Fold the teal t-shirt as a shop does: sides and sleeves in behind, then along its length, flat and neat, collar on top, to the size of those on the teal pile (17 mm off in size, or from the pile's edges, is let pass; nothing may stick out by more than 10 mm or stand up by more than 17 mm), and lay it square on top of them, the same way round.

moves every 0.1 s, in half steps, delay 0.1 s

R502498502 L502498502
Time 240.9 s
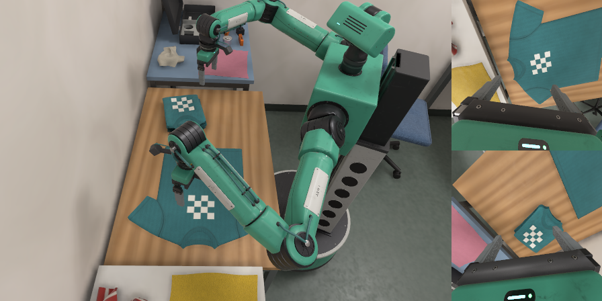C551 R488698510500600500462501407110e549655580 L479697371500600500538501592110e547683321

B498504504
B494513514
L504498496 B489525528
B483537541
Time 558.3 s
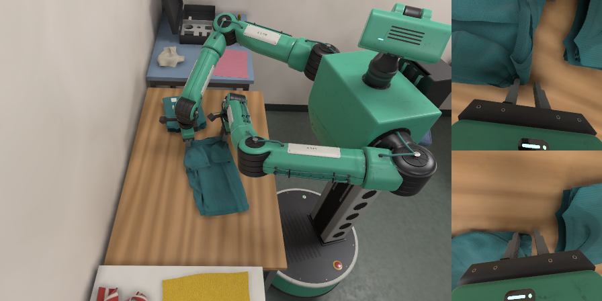C551 R467753466497599512475488596030e505657534 L503754477482598508475488596030e527674384

R499494518502500502500 L499494518e506526512
R498486514 Le504518508
R498480512 L502496502
R500484506
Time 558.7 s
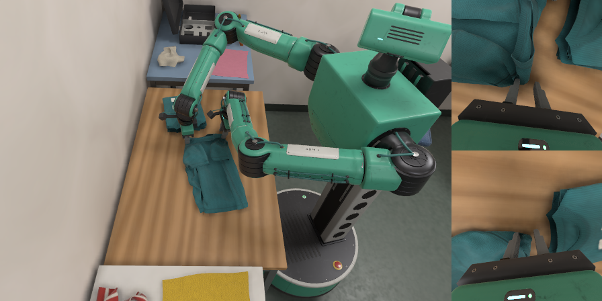C551 R466751470496599512475487596030e507656537 L503753480481598509475487596030e528677386

R502492502
hold
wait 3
L502498496
L502498494
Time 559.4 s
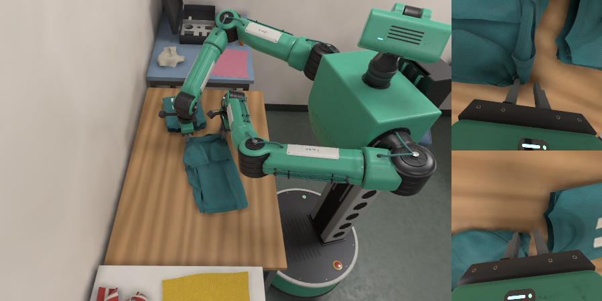C551 R466750470496599513475487596030e508655538 L503753480481598509475487596030e528677386

hold
hold
hold
R504490500498500498507 L517484457498500498508
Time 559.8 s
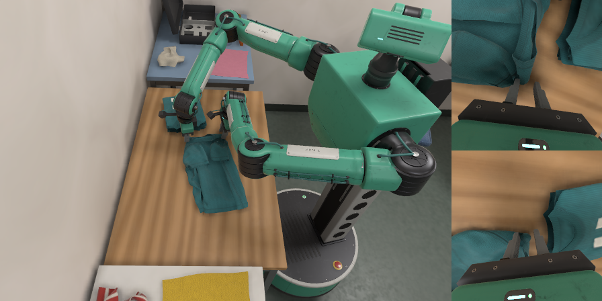C551 R466750470496599513475487596030e508655538 L503753479481598509475487596030e528677385

R504482502496500498508 L529470417496500496500
R504478502496500500500 L532466391496500494500e484474398
R506480502496500500500 L534472389496500494500e490476396
R506482504494500498500 L534476391496500494500e496478398
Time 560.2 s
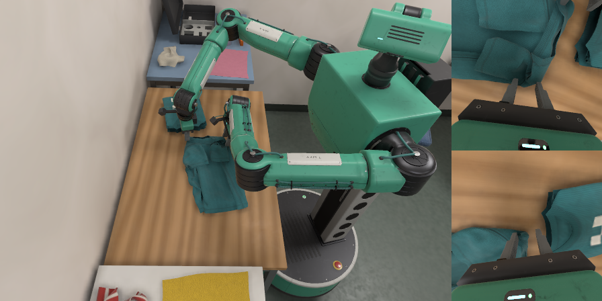C551 R466747471497599510475489596038e509655540 L508748463484598507475489596038e526674372

R506482504494500498500 L532480395496500494500e501478408
R504482504e506488508 L529484401496500494500
R504482504498500500500e504492506 L527490405
R504480504e502492502 L527490407500500494500
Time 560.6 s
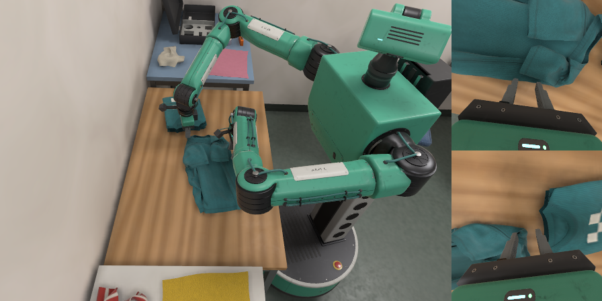C551 R467744472498600507475493597038e511653543 L514744442487599505475492597038e525669352

R504482506e502494502 L527492409500500494500
R504484506e502498502 L529494409500500494500
R502482506 L527494409500500496500
R502482506 L525496407500500496500
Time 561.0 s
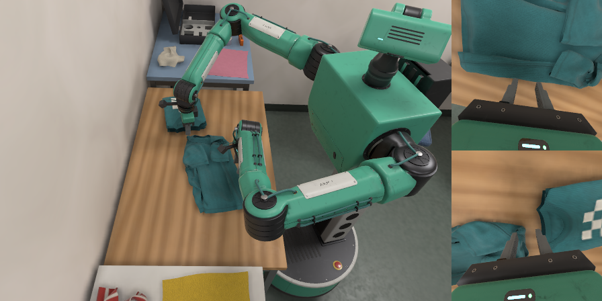C551 R467741473498600506475493597038e512651544 L519743423490599505475493597038e529666334

R502484506 L525496407500500494500
R502484504 L521498407502500494500
R500486504 L519500407502500496500
R500486504 L515502409500500496500
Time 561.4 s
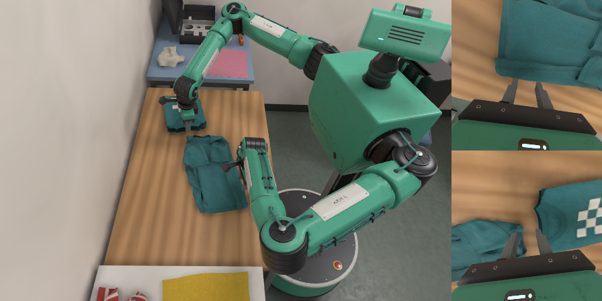C551 R467738474498600506475493597038e513651546 L523743404494600506475492597038e538666314

R502488504 L511502412500500496500e554488428
R502490504 L505506410e558488430
R502490502 L501506410e562492432
R502490502 L499508410e564496436
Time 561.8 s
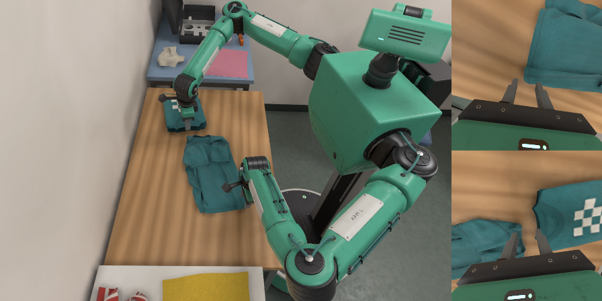C551 R467736475498600506475493597038e514650547 L525744388495600506475493597038e550664298

R502490502 L499510410e564496442
R504492502 L497512416e558496452
R502494502 L493510422500500500500
R502494502 L494510436
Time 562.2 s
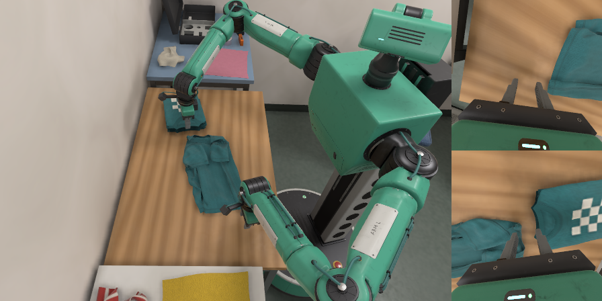C551 R467734476498600506475493597038e515649548 L524746369495600506475493597038e563663285

L494508454
L497504476
hold
hold
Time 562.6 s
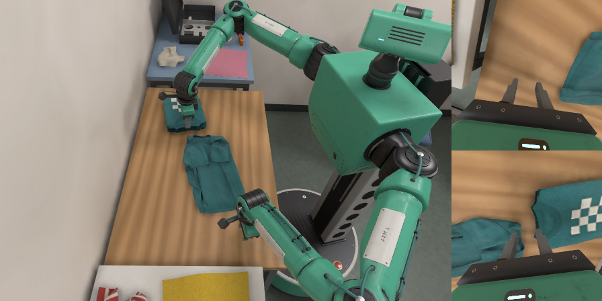C551 R467734476498600506475493597038e515649548 L523748358496600506475493597038e570663280

L502498500
L500498502
L494496510
L489494520498500498500
L479492533496500498500
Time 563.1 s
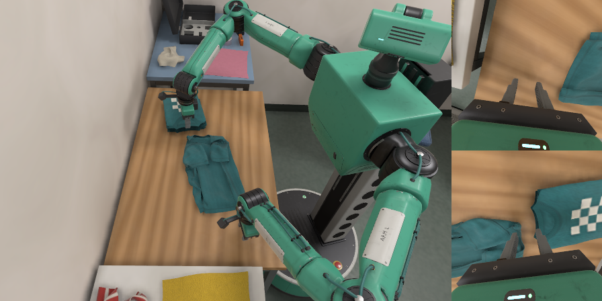C551 R467734476498600506475493597038e515649548 L522748359496600506475493597038e569663281

L473492543494500496497
L470494549494500496500e436496552
L468494553494500496500e434494558
L466496557e438500560
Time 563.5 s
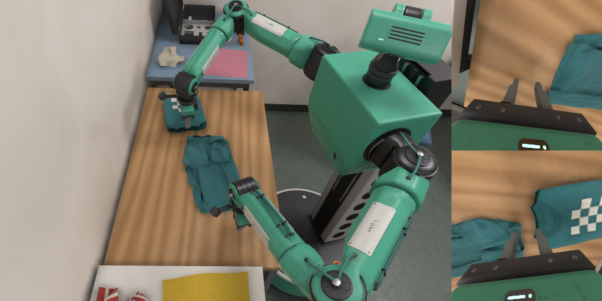C551 R467734476498600506475493597038e515649548 L517746368498600503475497597035e559662289

L466500559496500498500
L466504563
L468508563500500500497
L474512553
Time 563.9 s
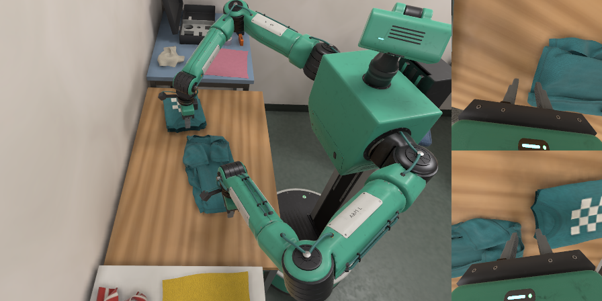C551 R467734476498600506475493597038e515649548 L510746379500600500475500597035e547663301

L481516537
L491522520
L498526508e492512512
L502522502
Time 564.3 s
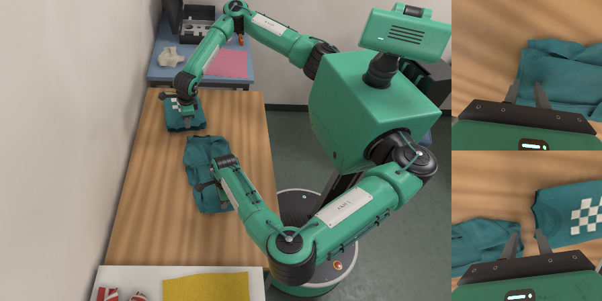C551 R467734476498600506475493597038e515649548 L504750389500600500475500597032e541667309

L502514500
L502510500
L502508500
hold
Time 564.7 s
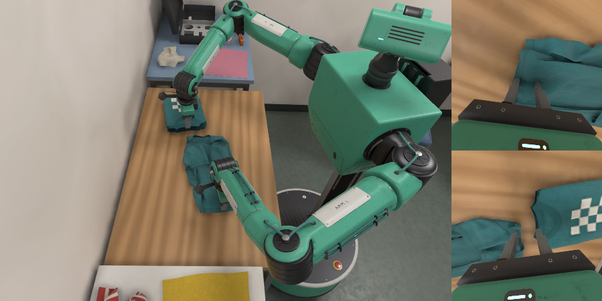C551 R467734476498600506475493597038e515649548 L504754389500600500475500597032e541668310

hold
L502500498
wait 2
L502504498
L502508498500500500494
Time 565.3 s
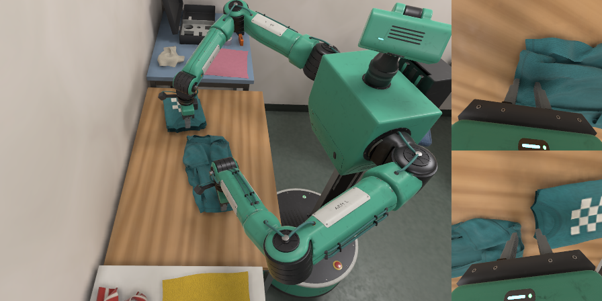C551 R467734476498600506475493597038e515649548 L504755390500600500475500597032e541669310

L502506500
L502506502498500500494
L502506504
L502506504500500500495
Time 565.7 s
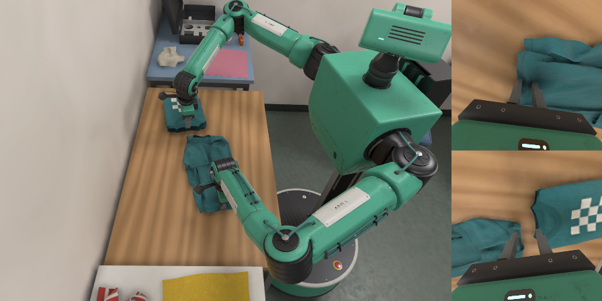C551 R467734476498600506475493597038e515649548 L504755390500600500475500597021e540669311

L500506504
L502506504500500500495
L502506506
L502506506498500498497
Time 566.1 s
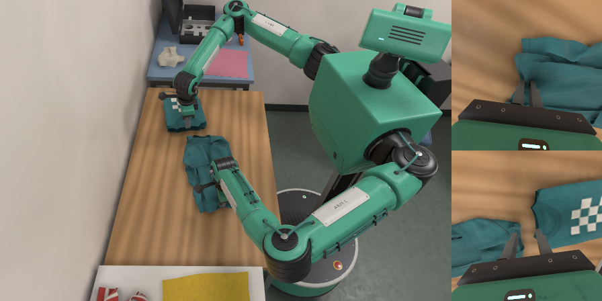C551 R467734476498600506475493597038e515649548 L504755391499600501475499597011e540669311

L500506506
L500506506500500500495
hold
L502506502
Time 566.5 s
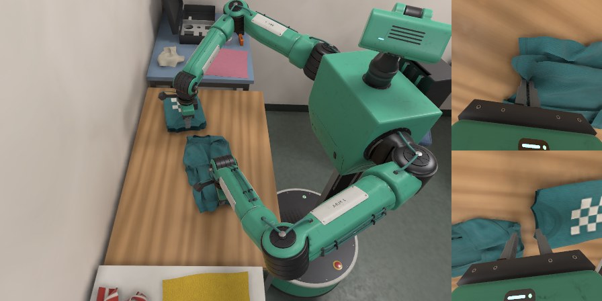C551 R467734476498600506475493597038e515649548 L503755392500600500475500597003e539669313

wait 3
L504500500
L504494498
L504490494
L506488490
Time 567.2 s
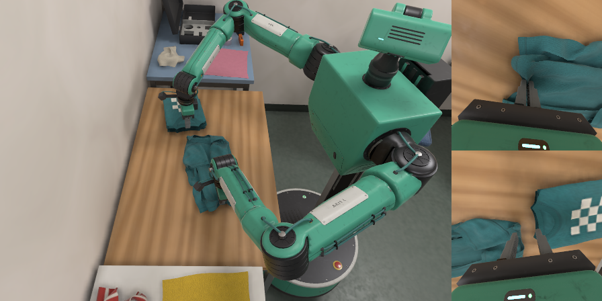C551 R467734476498600506475493597038e515649548 L504755393500600500475500597003e539669313

L511492484
L517496477
L519498471
L519496469e515492477
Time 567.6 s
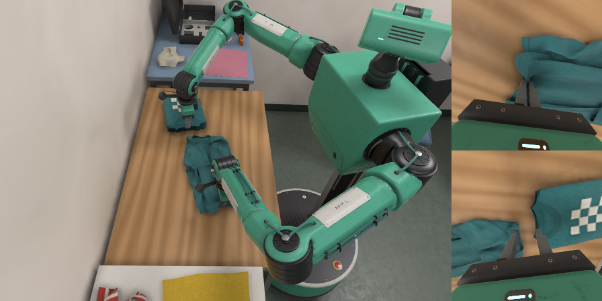C551 R467734476498600506475493597038e515649548 L505753390500600500475500597003e541668310

L519498471e515492477
L519498473e515496479
L519500473e515496479
L517500473e517498477
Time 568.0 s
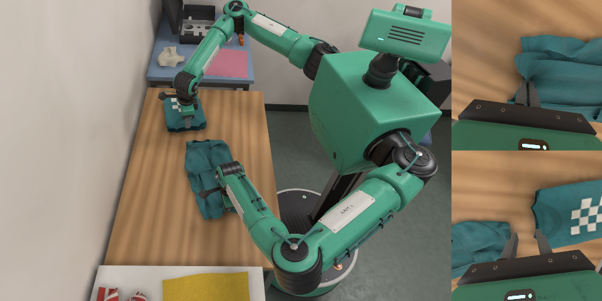C551 R467734476498600506475493597038e515649548 L509753384500600500475500597003e545667304

L517502475
L515502477
L511502482
L510500486
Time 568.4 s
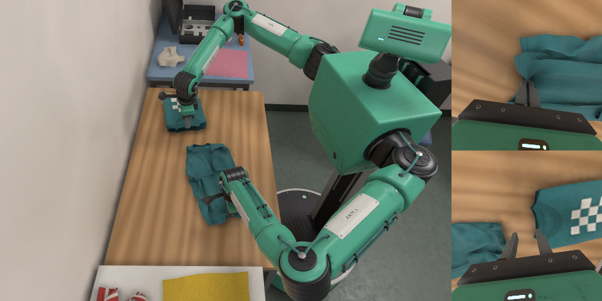C551 R467734476498600506475493597038e515649548 L511753380500600500475500597003e548667300

L506504492
L504506496500500500510
L502506496500500500508
L504502492500500500512
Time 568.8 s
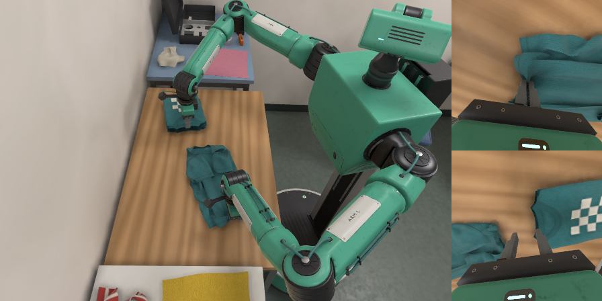C551 R467734476498600506475493597038e515649548 L513754377500600500475500597003e549667298

L504500490
L504500490500500500508
L504500490
L506500490500500500508
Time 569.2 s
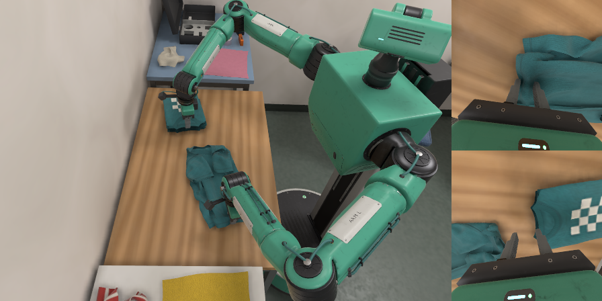C551 R467734476498600506475493597038e515649548 L513755375500600500475500597028e551667297

L506500490
L504498492500500500504
L504498492
L504496494
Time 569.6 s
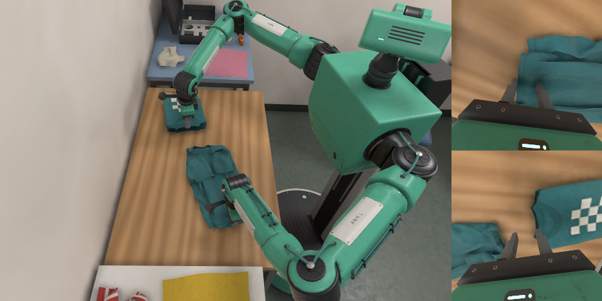C551 R467734476498600506475493597038e515649548 L514755374500600500475500597040e552667296

L504486494
L504474494
L502458488
L499448482500500500496e510466490
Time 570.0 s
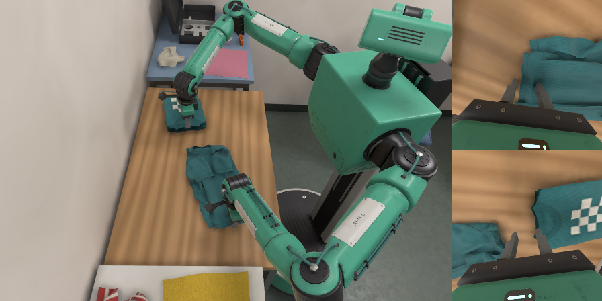C551 R467734476498600506475493597038e515649548 L514752372500600500475500597040e553666295

L495444474
L491444470
L487450466
L481458465
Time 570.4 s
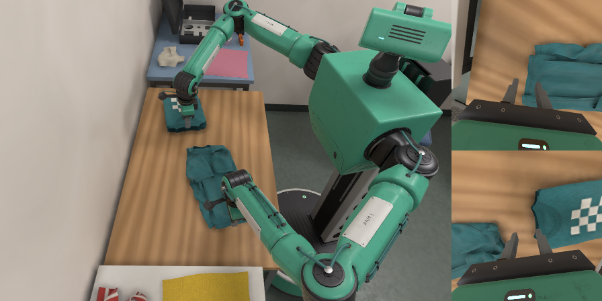C551 R467734476498600506475493597038e515649548 L513741368500600500475500597036e557659291

L479472471
L483480477498500500497
L490488486498500500497
hold
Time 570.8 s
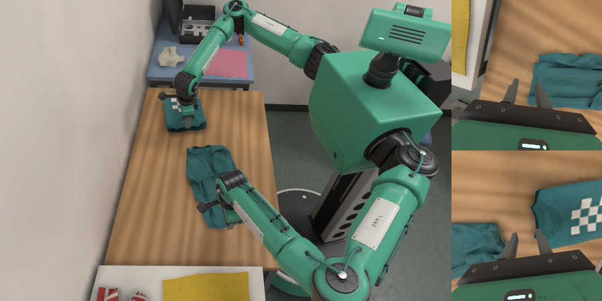C551 R467734476498600506475493597038e515649548 L509735362500600500475500597035e560655288

hold
hold
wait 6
R510498486498498498500
R519496467496496498500
